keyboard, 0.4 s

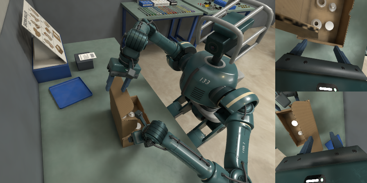R -50 430 439, -32 94 -13, -88 -34 -33, 56. L 68 631 341, -15 90 40, 94 0 35, 90. Base. Camera 717, 6 71 70, 100 -9 0

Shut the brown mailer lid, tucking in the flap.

R> d37 f32 w13 i2 l4 L> f6 w1
